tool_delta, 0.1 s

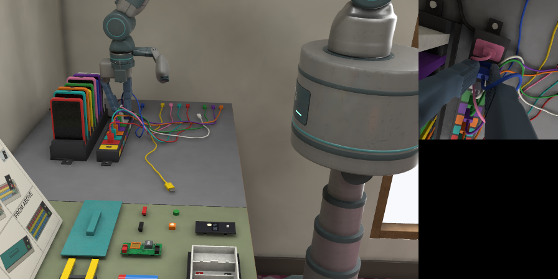R -224 485 1291, 2 100 6, 100 -2 2, 15. Base. Camera 539, 2 40 91, 100 -4 0

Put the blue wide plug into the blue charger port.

R500501505500500500486 B500500500
